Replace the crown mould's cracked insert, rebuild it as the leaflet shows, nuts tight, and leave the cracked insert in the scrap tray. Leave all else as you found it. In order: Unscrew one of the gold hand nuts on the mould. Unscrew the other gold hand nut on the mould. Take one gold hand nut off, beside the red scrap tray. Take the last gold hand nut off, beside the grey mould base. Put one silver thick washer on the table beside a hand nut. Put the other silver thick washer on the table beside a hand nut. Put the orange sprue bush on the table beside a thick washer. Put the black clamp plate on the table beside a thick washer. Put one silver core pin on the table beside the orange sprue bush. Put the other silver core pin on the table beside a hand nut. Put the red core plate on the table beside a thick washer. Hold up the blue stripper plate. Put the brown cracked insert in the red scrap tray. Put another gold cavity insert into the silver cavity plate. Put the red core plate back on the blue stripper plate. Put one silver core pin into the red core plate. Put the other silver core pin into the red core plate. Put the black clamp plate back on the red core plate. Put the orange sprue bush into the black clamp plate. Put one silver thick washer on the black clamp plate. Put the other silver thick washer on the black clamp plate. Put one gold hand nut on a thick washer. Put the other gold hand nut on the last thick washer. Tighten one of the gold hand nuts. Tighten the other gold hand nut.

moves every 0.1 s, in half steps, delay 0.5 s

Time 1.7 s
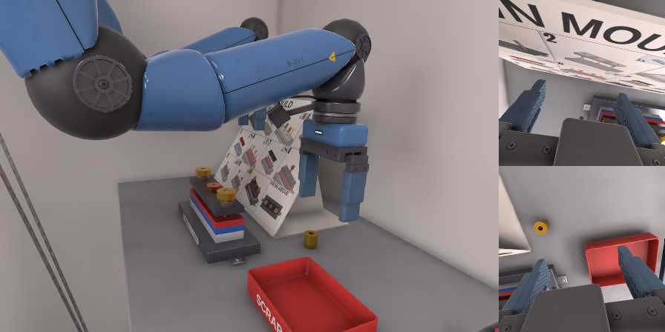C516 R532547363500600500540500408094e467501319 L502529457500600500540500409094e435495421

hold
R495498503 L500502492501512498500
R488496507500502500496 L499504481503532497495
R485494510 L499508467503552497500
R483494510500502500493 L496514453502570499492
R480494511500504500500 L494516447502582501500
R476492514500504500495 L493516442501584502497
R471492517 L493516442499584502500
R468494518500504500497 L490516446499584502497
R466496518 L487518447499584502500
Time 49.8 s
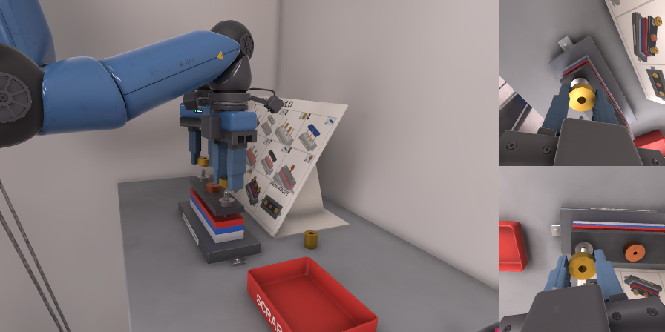C516 R493544380500600501444499583035e441505322 L476544419500600500593500462033e400506406

R509502465500578500500 L485500525500584500500
R508504469500572500500 L483500525500582500500
R507508473500568500500 L483500525500578500500
R506512477498566499500 L486502521500574500500
R504518476498566501500 L487504517502570501500
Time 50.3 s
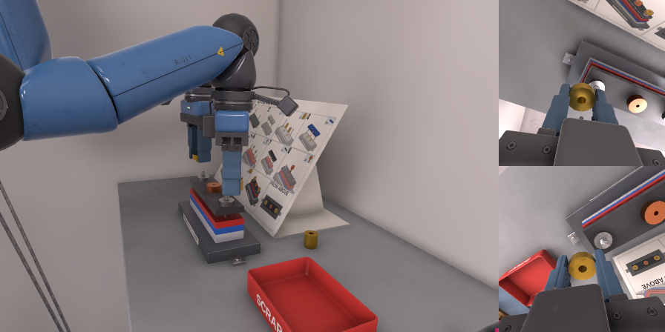C516 R495544371500600500513500599035e439506317 L472544424500600500545500411033e397507407

R504532476500564500500 L488508515502568501500
R507546475500556500500 L490510516500566500500
R506568479500534500500 L490514514500568500500
R504584485 L490518514500570500500
R501572490 L489530518500566500500
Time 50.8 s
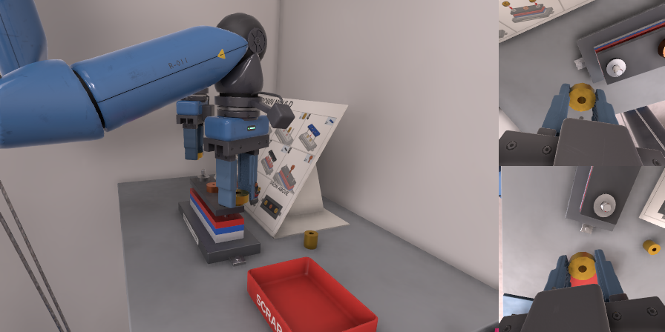C516 R497546364500600500568500573035e437507314 L468544430500600500478500402033e395507407

R499548496 L489544518500556500500
R500524500 L488568515502532501500
L490584514
L494572509500502500500
L497548503
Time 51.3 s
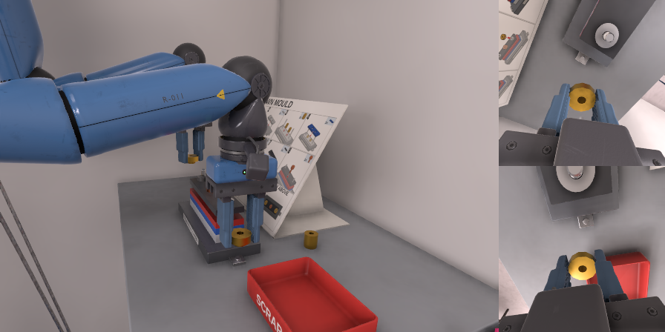C516 R498562358499600500592501540035e434507311 L465548435500600500423500436033e392507407

L500522500
hold
hold
L498498499
hold
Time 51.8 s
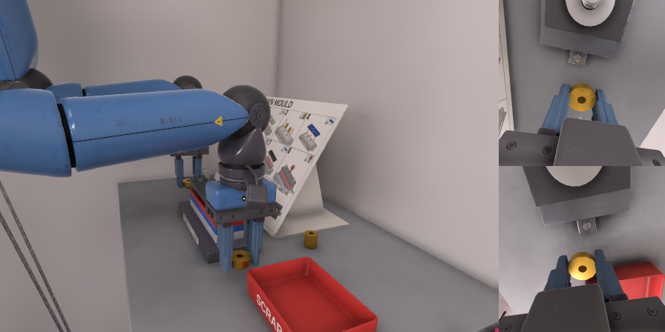C516 R499569357500600500591500541035e434507311 L463566439499600500409499460033e390507407

hold
hold
hold
L498498499
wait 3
R500514500 L500516500
R500528500 L500530500
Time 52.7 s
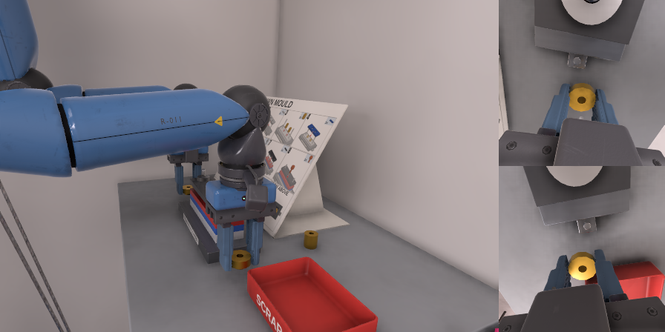C516 R499569357500600500591500541035e434507311 L463569439499600500409499460033e390507407

R500526500 L500526500
R500516500500500500512 L500514500501500498514
L500506500
R498500499
hold
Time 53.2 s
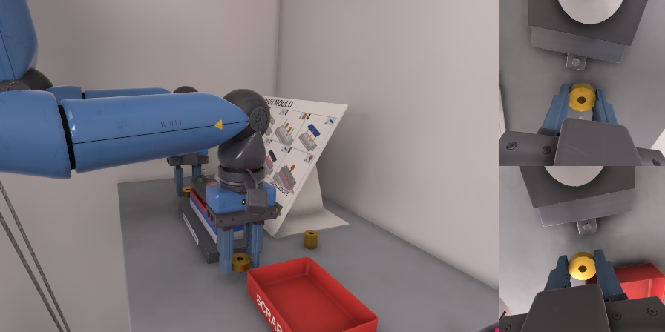C516 R499572357500600500591500541035e434507311 L462573439499600500409499459033e390507407

R500496500 L500496500
R500480500 L500480500
R500460500 L500458500
R500434500 L501432498
R497416503 L502414494
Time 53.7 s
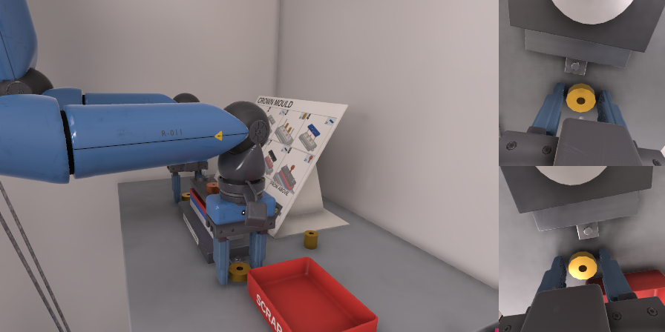C516 R498574357500600500591500541047e434507311 L462575439500600500409500459047e390507407

R494410515 L507410487
R492416529500500500497 L514416477499500502497
R488436544 L524436463
R485458558499500502494 L534458451
R481480572 L541478438
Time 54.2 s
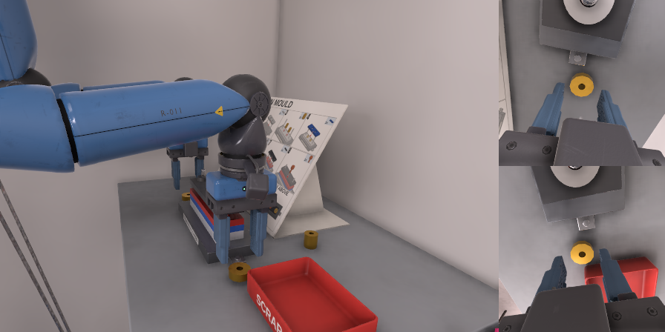C516 R499563357500600500591500541047e434507311 L463563438500600500409500459047e389507407

R480494577500500500500 L543492431498500499496
R481498563 L536498443
R487498542 L523500460
R494500521 L511500480
L503500495
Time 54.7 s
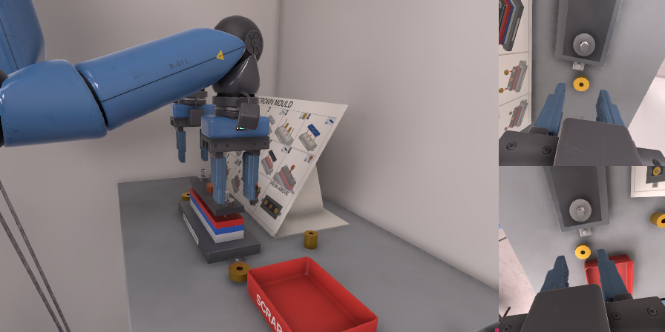C516 R495545369500600500591500541041e438506316 L469545429500600501409500459044e394507407

hold
hold
R500516500 L498516499
R498532499 L498532499
R498536499500502500500 L500536500
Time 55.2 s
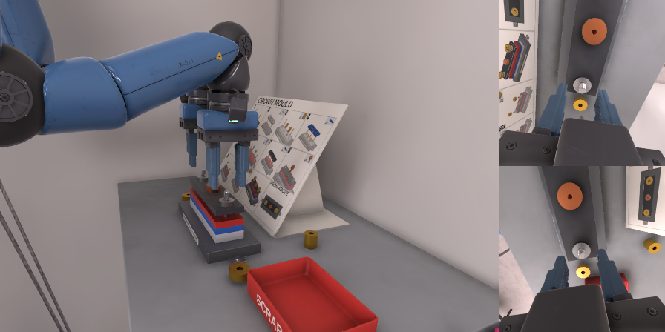C516 R492545382500600500591500541041e441505323 L476545417500600500409500459040e399506406

R500532500 L500532500
R500518500 L500520500
hold
hold
R500500500500500500473 L498498499500500500474
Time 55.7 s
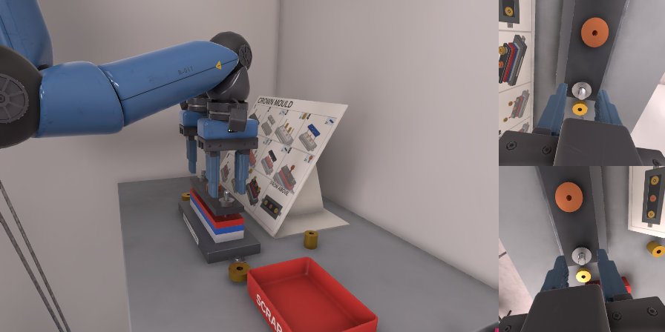C516 R492551381500600500592500540041e440505322 L476551417500600500409500459040e398506406

hold
hold
hold
hold
hold
R500496500 L501496498
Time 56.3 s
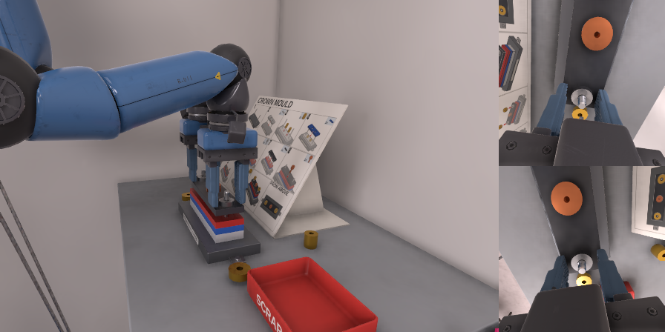C516 R492553381500600500592500540041e440505322 L476553417500600500409500459040e398506406

R498478499 L501478498
R498458499 L500460500
R500452500 L500454500
R499458496 L497458503
R494476476 L480474511
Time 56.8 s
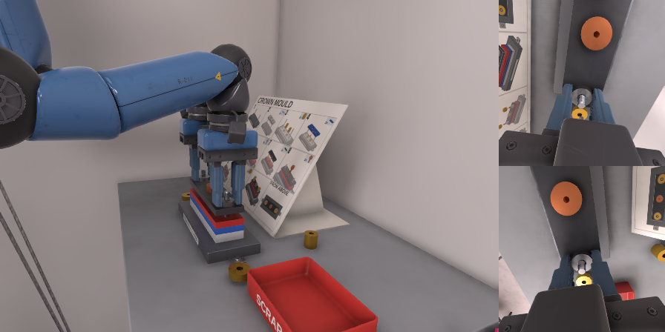C516 R492553382500600500592500540027e440505322 L476553417500600500409500459027e398506406

R489490454 L459490522
R483498429 L435498535
R478500411 L420500543
R476508409 L418508545
R480522418 L427520541
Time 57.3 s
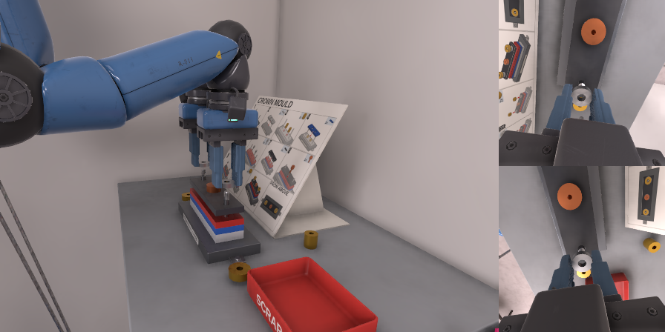C516 R492544381500600500592500540027e441505323 L476544417500600500409500459027e399506406

R487546439 L446546531
R492568459 L463570523
R497584479 L480586513
R500590492 L493588504
R501572498 L498572501
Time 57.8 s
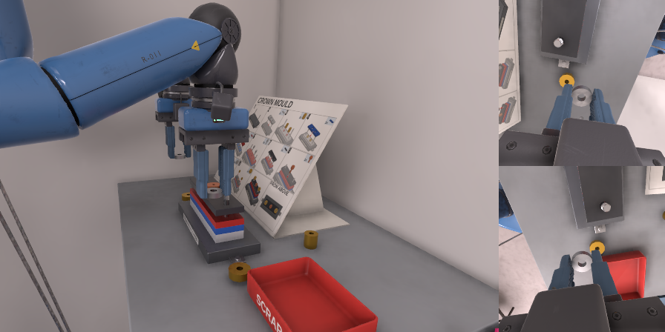C516 R487543362500600500592500540027e431508310 L458543427500600499409500459027e385508404

R500548500 L500548500
R498522501 L500522500
R498506499
hold
R500498500
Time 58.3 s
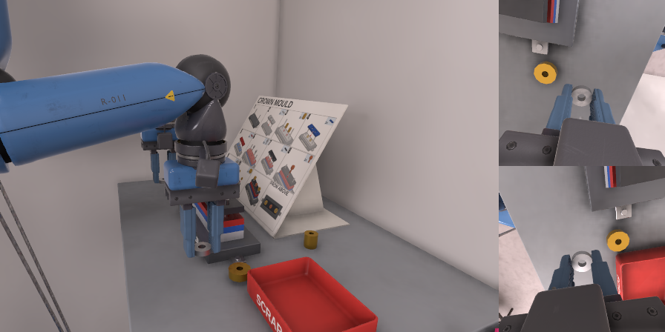C516 R485563351499600500592501540027e422508302 L449563433499600499409499459027e376508401

L500500500
hold
hold
R501498502
hold
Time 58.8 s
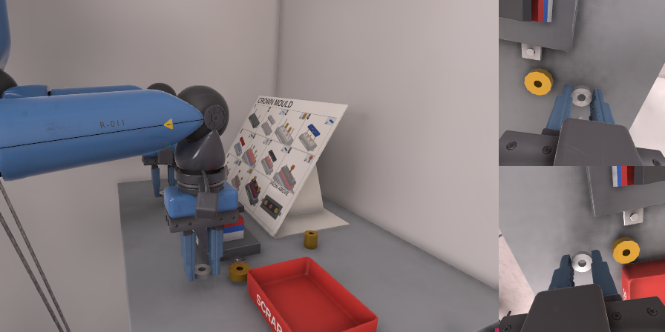C516 R485569351500600500592500540027e422508302 L449569433500600500409500459027e376508401

R500500500
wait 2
R500516500 L500514500
R500530500 L500530500
R500526500 L500526500
R500516500500500500513 L500514500501500498513
L500506500
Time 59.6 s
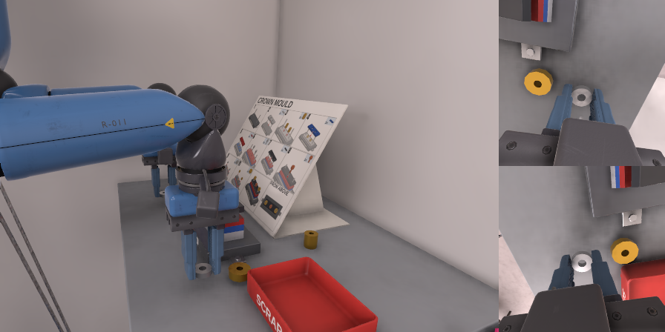C516 R485569351500600500592500540027e422508302 L449569433500600500409500459027e376508401

hold
hold
hold
hold
R500496500 L500498500
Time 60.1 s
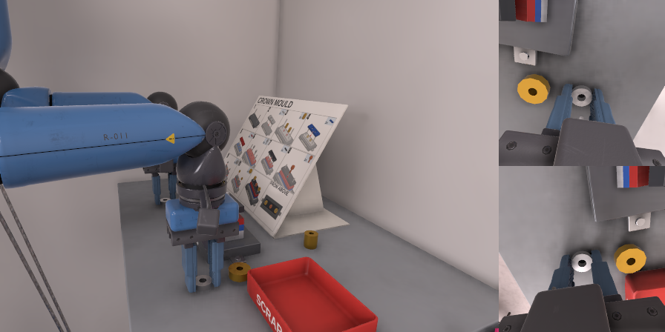C516 R485575351500600500592500540027e423508303 L449575433500600500409500459027e376508401

R500478500 L500480500
R500454500 L500460500
R499426504 L504438501
R499408512 L507424504500500500514
R500408533 L512436509
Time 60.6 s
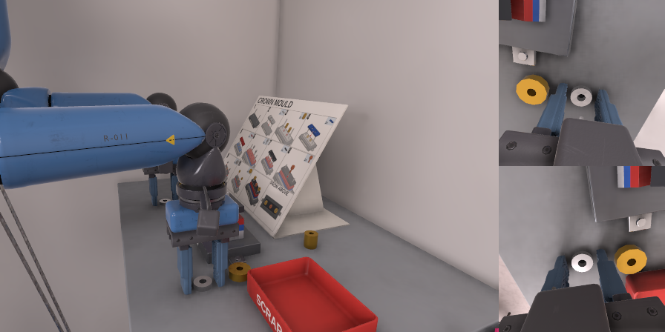C516 R485575351500600500592500540040e423508303 L449575433500600500409500459040e376508401

R500420556500500500500 L517460515499500502528
R500442581 L522482518
R497464597 L524496519
R497482605 L515500512
R497492607502498501503
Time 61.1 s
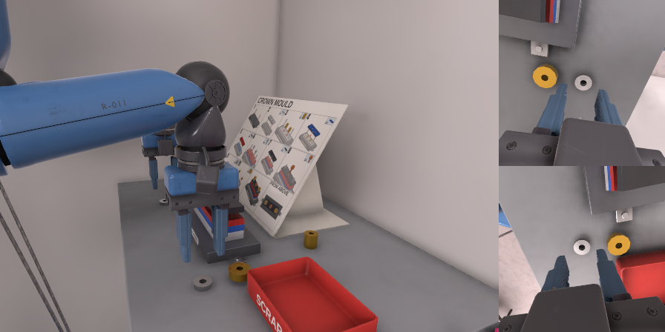C516 R485559353500600500592500540040e423508303 L450562433501600500409501459040e376508401

R495496604
R495498598
R498500578
R499500551
R502500525
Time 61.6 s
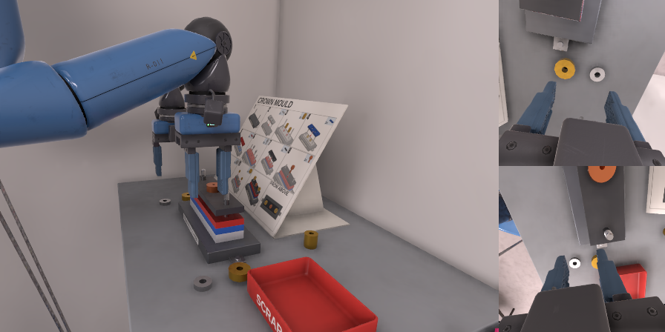C516 R485545378500600500592500540040e437506320 L455556437500600500409500459068e383508404

R500500506
hold
R499498498500500500500
R500498500
R501502502
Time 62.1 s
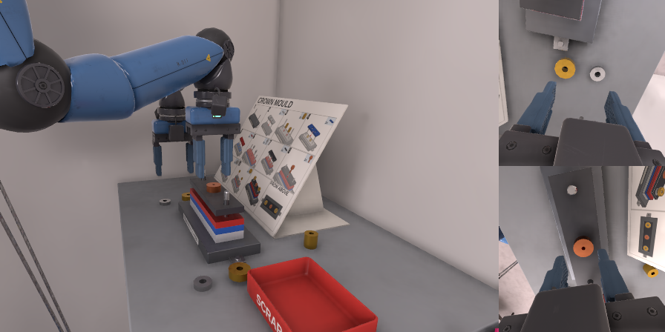C516 R484545399500600500591500541043e442502332 L455556437500600500409500459068e383508404

R500516500
R501530498
R501536498
R499532498
R498518499
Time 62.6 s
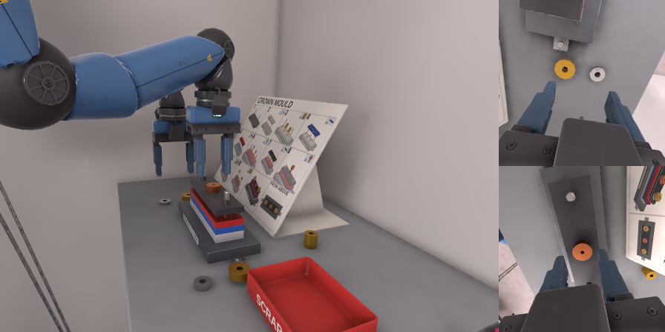C516 R484545399500600500591500541043e442502333 L455556437500600500409500459068e383508404

hold
hold
R500500500500502500473
hold
hold
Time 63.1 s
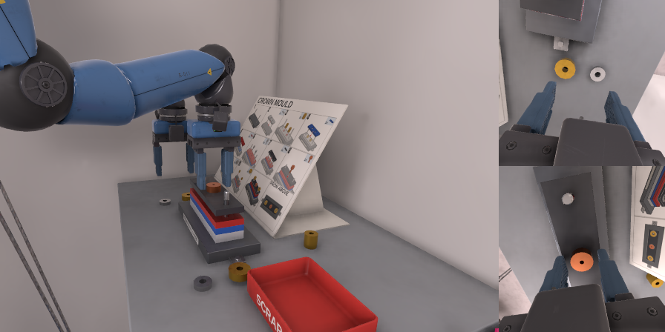C516 R484553399500600500591500541043e442502332 L455556437500600500409500459068e383508404

hold
hold
hold
R500496500 L501498498
R500476500 L503492497
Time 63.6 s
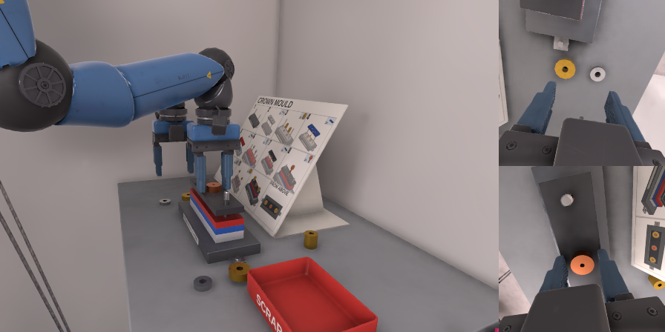C516 R484553399500600500592500540043e442502332 L455556437500600500409500459068e383508404

R500454500 L504484493
R500440500 L504480491
R497438497 L506480491
R488456491 L515482483
R476480479 L522482473
R457494460502500499500 L523480467
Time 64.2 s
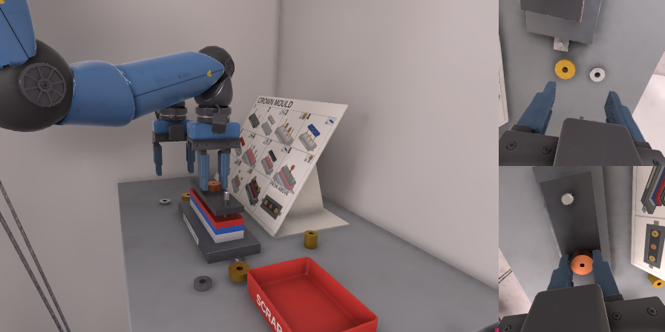C516 R484551399500600500592500540029e442502332 L455556437500600500409500459068e383508404

R437498442505500497500 L526480463
R423500430507498498500 L539482446
R420500427507500498500 L552484429
R420500427504500499500 L558486422
R424500426502500501500 L560490423
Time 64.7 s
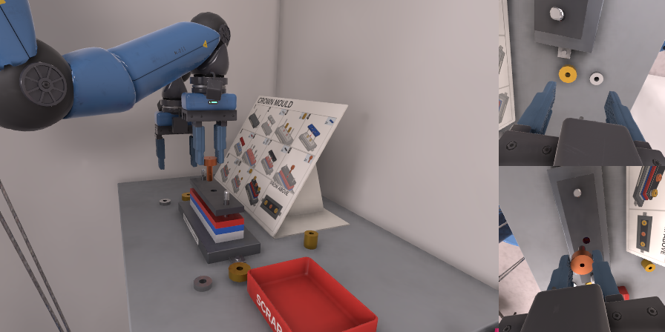C516 R481539397500600500592500540029e441502331 L459551433500600500409500460068e385508405

R439500426 L557496426
R462502426 L553498431
R496502427498500501500 L541498447
R533500428496500501500 L528498464
R565500434 L513498483
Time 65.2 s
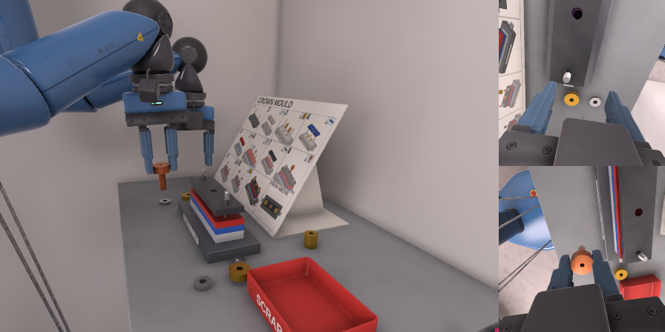C516 R458538376503600506591494540029e424508302 L472546414500600500409500459068e397507405

R584500439497500497500 L503500497
R592500441
R593500444497500495500
R593500444497500495500
R587506446497500497500
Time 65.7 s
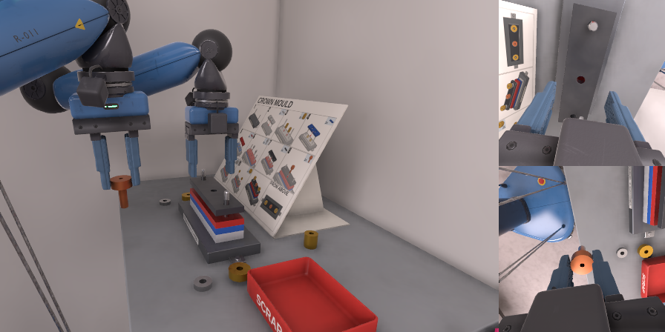C516 R457538356502600505591496540029e415506289 L484545399500600500409500459068e406505402

R565522459494500500500
R542542474493500504500
R520568487495500505500
R505584495497500503500
R498572499499500502500
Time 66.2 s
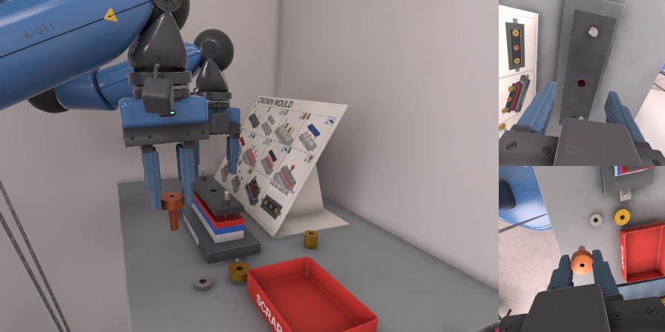C516 R482539340504600504591494540029e416507299 L484545399500600500409500459068e406505402

R498550499
R500526500500500500500
hold
hold
hold
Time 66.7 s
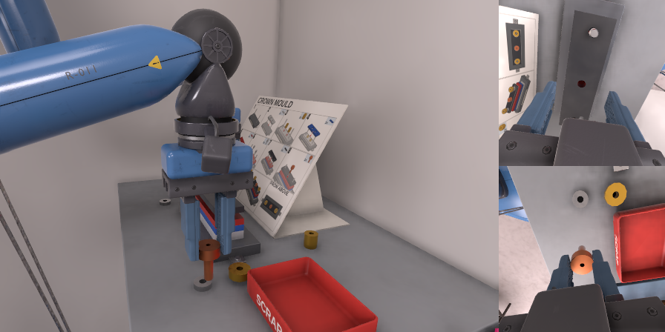C516 R489556335500600500591500540029e417507301 L484545399500600500409500459068e406505402

R500510500 L500512500
R500520500 L500526500500502500500
R500520500 L498536501
R500516500 L499538502
R498512499 L500534500
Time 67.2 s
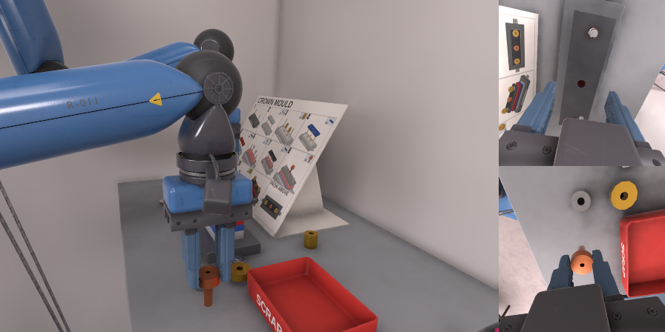C516 R489561335500600500591500540029e417507301 L484545399500600500409500459068e406505402

R498508499 L500526500
R500504500
L500502500
hold
R500502500500500500514 L500500500500500500472
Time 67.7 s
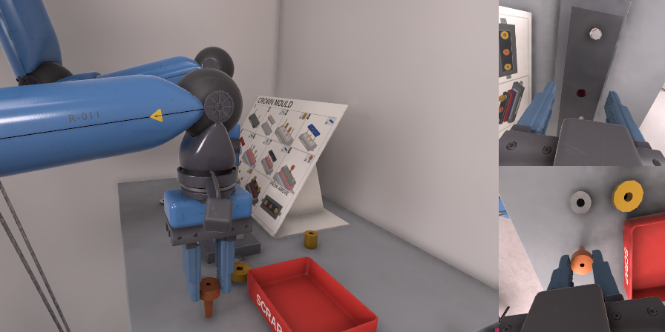C516 R489566335500600500591500540029e417507301 L484554399500600500408500460068e404505403

hold
hold
hold
R500500500
hold
hold
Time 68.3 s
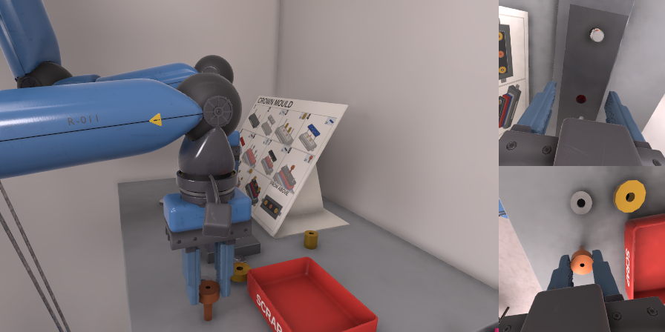C516 R489566335500600500591500540029e417507301 L484556399500600500408500460068e404505403

hold
R500496500 L500494500
R500478500 L500476500
R500456500 L500454500
R499440502 L501438498
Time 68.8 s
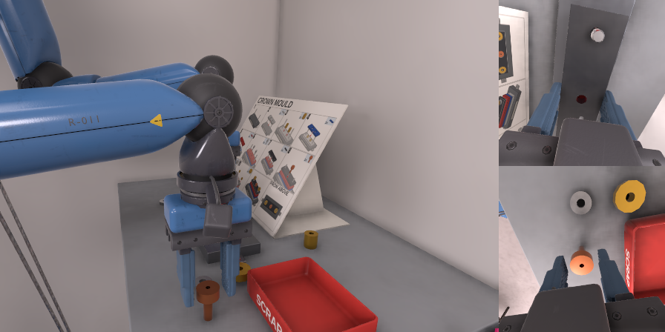C516 R489566335500600500591500540043e417507301 L484556399500600500408500460054e404505403

R498432508 L498432499
R497438526 L489450501
R497452549500500500496 L478474507
R497466576 L452488516501500498500
R495480596499500502494 L427496526501500496500
R493490604 L411500530499500496500
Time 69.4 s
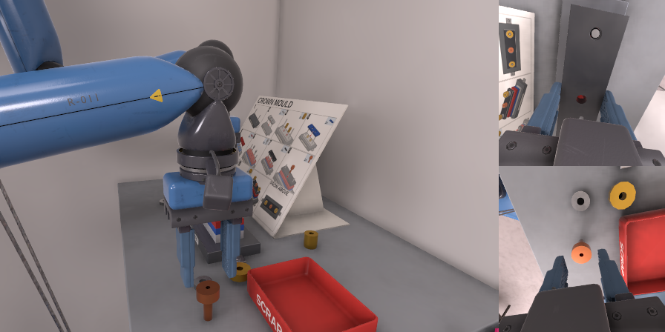C516 R489556335500600500591500540043e418507301 L484546399500600500408500460054e406505402

R493496604500500500497 L403502532501500496500
R496498602 L401512532501500502500
R496500602 L407528529500500506500
R496500600 L424552523
R498500593502500501497 L442572518
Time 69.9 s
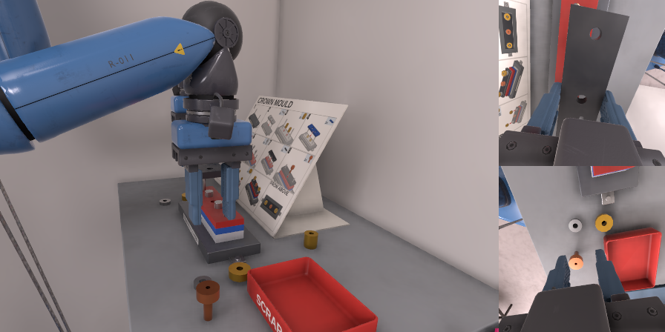C516 R489546351500600500591500540037e427508306 L473541403502600500408502460054e396507403

R500500572 L460586512499500502500
R499500549 L475588508
R500500525 L489568503
L496546501
R499500498 L498522499
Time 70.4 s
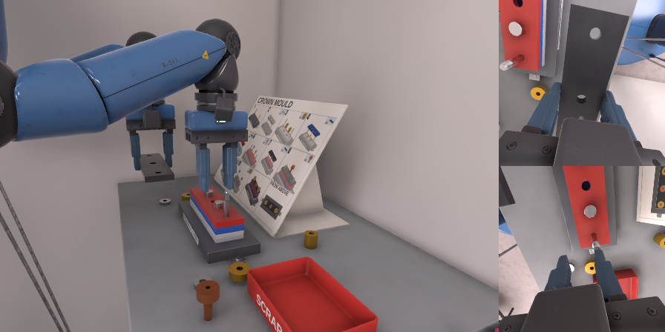C516 R487545383500600499591500540031e440505324 L446550412501600500408501460054e367506401

hold
hold
hold
hold
hold
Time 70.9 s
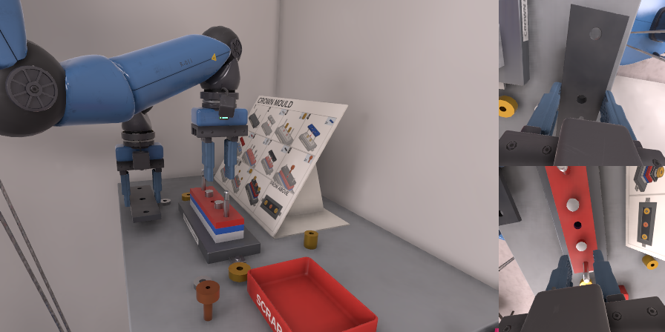C516 R487545392500600499591500540031e442503328 L442569413500600500408500460054e363506400

hold
R501500498
hold
hold
hold
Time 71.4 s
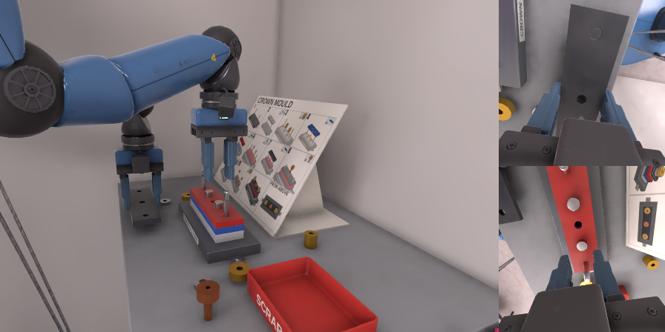C516 R487545392500600500591500540031e442503328 L442569413500600500408500460054e363506400

R498516499 L500508500
R499534498 L500518500
R501544498 L501520498
R500548500 L501516498
R500544500 L498510499
R500534500502500501476 L500508500500500500514
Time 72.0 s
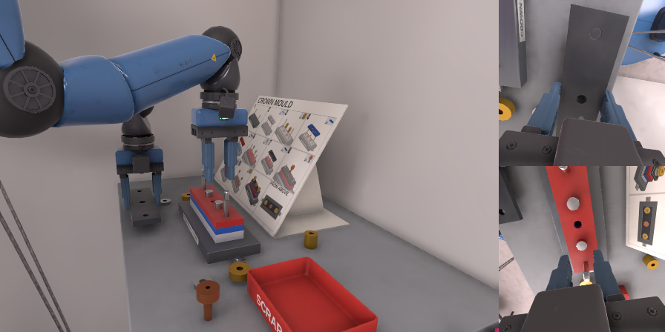C516 R487546392500600500591500540031e442503328 L442569413500600500408500460054e363506400

R500516500
L500500500
R500500500
hold
hold
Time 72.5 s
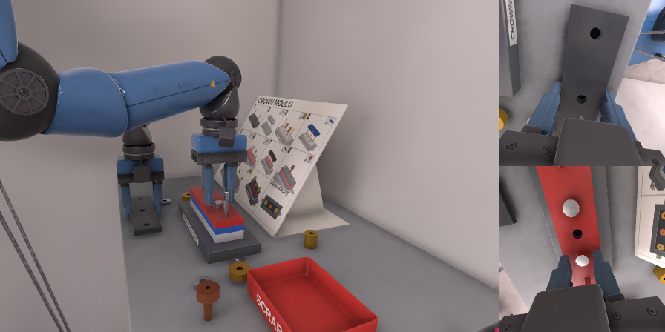C516 R487558392500600500591500540031e441504327 L442575413500600500408500460054e363506400

R500496500 L498496499
R500478500 L500480500
R500454500 L500460500
R498434499 L502436499
R499424498 L505418497
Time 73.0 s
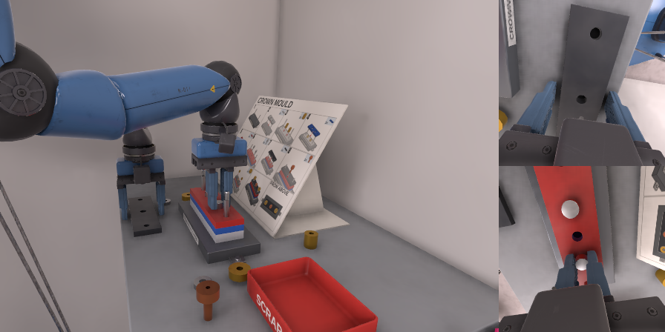C516 R487559392500600500591500540016e441504326 L442575413500600500408500460068e364506400

R504436485498500499500 L519412497
R508458469498506499500 L536418495500498500487
R512476454502536501500 L558436492
R516486438504570499500 L573454488499500502477
R519494420505584497500 L587474485
